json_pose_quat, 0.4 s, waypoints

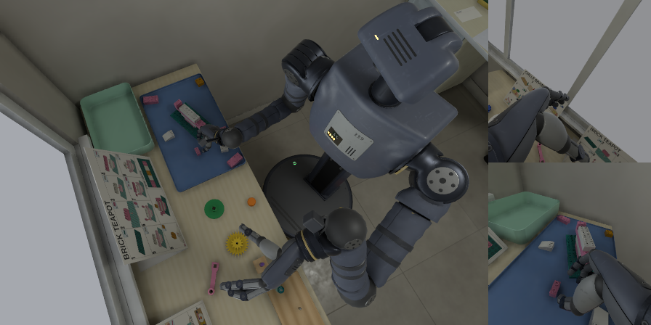R 370 -408 68, 42 -12 -90, -27 -96 0, 25, tips 15 19 124, 15 75 125, 6 43 74, -10 40 66, -21 39 60. L 552 50 542, 46 -75 -48, -84 -54 4, 96, tips 15 12 123, 21 -106 124, 4 -106 125, -13 -107 122, -28 -104 102. Base. Camera 558 85 1160, -23 -27 -93, -76 65 0
{"right": {"position": [0.370, -0.408, 0.068], "rotation": [0.032, 0.965, -0.132, 0.223], "gripper": 0.025, "thumb": [0.015, 0.019, 0.124], "index": [0.015, 0.075, 0.125], "middle": [0.006, 0.043, 0.074], "ring": [-0.010, 0.040, 0.066], "little": [-0.021, 0.039, 0.060]}, "left": {"position": [0.552, 0.050, 0.542], "rotation": [0.258, 0.759, -0.403, 0.440], "gripper": 0.096, "thumb": [0.015, 0.012, 0.123], "index": [0.021, -0.106, 0.124], "middle": [0.004, -0.106, 0.125], "ring": [-0.013, -0.107, 0.122], "little": [-0.028, -0.104, 0.102]}, "base": [0.000, 0.000, 0.000]}

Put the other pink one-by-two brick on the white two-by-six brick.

{"right": {"position": [0.383, -0.412, 0.058], "rotation": [0.031, 0.965, -0.132, 0.223], "middle": [0.006, 0.043, 0.073], "little": [-0.021, 0.039, 0.059]}}
